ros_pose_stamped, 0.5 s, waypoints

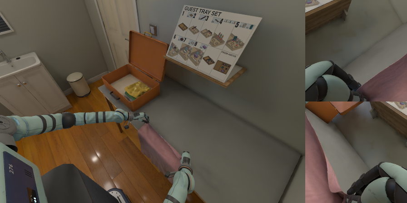R 617 -180 42, 33 19 -92, 80 46 38, 0, tips 13 36 103, 17 47 106, 4 43 104. L 619 159 40, 35 -36 -87, -88 19 -44, 0, tips 12 -33 106, 18 -43 106, 6 -42 106. Base. Camera 317 -339 836, 41 56 -72, 76 -65 -7
right_pose: {position: {x: 0.6168, y: -0.1795, z: 0.0417}, orientation: {x: 0.492, y: 0.849, z: 0.168, w: 0.097}}
right_gripper: {position: 0.0000}
right_thumb: {thumb_x: 0.0130, thumb_y: 0.0360, thumb_z: 0.1031}
right_index: {index_x: 0.0172, index_y: 0.0469, index_z: 0.1056}
right_middle: {middle_x: 0.0038, middle_y: 0.0429, middle_z: 0.1042}
left_pose: {position: {x: 0.6188, y: 0.1588, z: 0.0399}, orientation: {x: -0.583, y: 0.770, z: -0.257, w: 0.034}}
left_gripper: {position: 0.0000}
left_thumb: {thumb_x: 0.0115, thumb_y: -0.0333, thumb_z: 0.1060}
left_index: {index_x: 0.0175, index_y: -0.0431, index_z: 0.1057}
left_middle: {middle_x: 0.0060, middle_y: -0.0421, middle_z: 0.1064}
base: {forward: 0.0000, left: 0.0000, turn_left: 0.000}

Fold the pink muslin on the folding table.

right_pose: {position: {x: 0.6187, y: -0.1806, z: 0.0413}, orientation: {x: 0.492, y: 0.849, z: 0.168, w: 0.096}}
right_thumb: {thumb_x: 0.0148, thumb_y: 0.0506, thumb_z: 0.0966}
right_index: {index_x: 0.0169, index_y: 0.0347, index_z: 0.1003}
right_middle: {middle_x: 0.0035, middle_y: 0.0394, middle_z: 0.1023}
left_pose: {position: {x: 0.6194, y: 0.1580, z: 0.0398}, orientation: {x: -0.583, y: 0.770, z: -0.256, w: 0.034}}
left_thumb: {thumb_x: 0.0150, thumb_y: -0.0589, thumb_z: 0.0960}
left_index: {index_x: 0.0163, index_y: -0.0273, index_z: 0.0984}
left_middle: {middle_x: 0.0044, middle_y: -0.0330, middle_z: 0.1012}
base: {forward: 0.0002, left: 0.0000, turn_left: 0.000}
